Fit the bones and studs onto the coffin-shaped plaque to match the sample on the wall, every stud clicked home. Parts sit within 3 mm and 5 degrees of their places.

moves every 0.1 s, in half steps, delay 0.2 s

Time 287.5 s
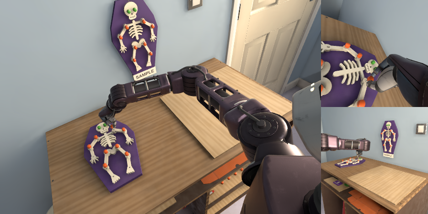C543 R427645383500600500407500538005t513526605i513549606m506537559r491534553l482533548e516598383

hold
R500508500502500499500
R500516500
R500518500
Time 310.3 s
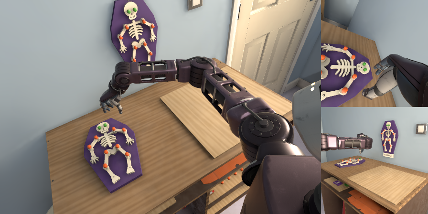C543 R433630388500600500402500521065t513500605i515581607m503573606r490563602l479551589e522593385

Rm500507499r500507499l501508497
Rl501503498
Rl500504498
hold
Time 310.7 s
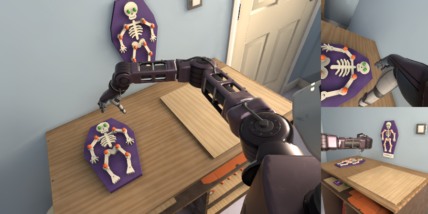C543 R433630388500600500402500521081t513490603i517587605m503589605r490590602l477585587e522593385

hold
hold
hold
hold
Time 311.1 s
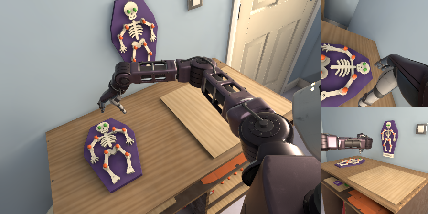C543 R433630388500600500402500521081t513489603i517587605m503590605r490590602l477588586e522593385

hold
hold
hold
hold
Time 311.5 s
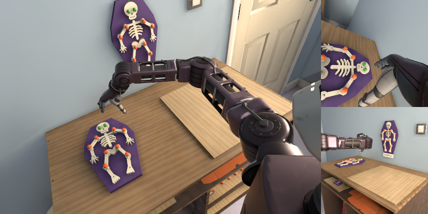C543 R433630388500600500402500521081t513489603i517587605m503590605r490590602l477588586e522593385

hold
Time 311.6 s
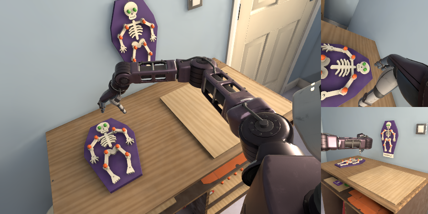C543 R433630388500600500402500521081t513489603i517587605m503590605r490590602l477588586e522593385

hold
hold
hold
hold
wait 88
done
